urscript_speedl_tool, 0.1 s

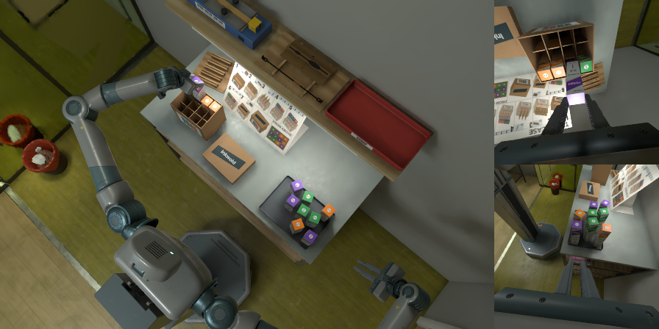R 351 1461 17, -44 82 37, 65 0 76, 16. L -294 1419 796, 27 86 44, -76 -9 64, 41. Base. Camera 1723, -5 96 28, 100 5 0

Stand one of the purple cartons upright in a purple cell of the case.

speedl(in_tool([0.000, 0.000, 0.000, 0.00, 0.00, 0.00]), a=5) # right
rq_move(223) # right
speedl(in_tool([0.006, -0.016, 0.012, 0.00, 0.00, 0.00]), a=5) # left
rq_move(180) # left
set_base([0.000, 0.000, 0.00])
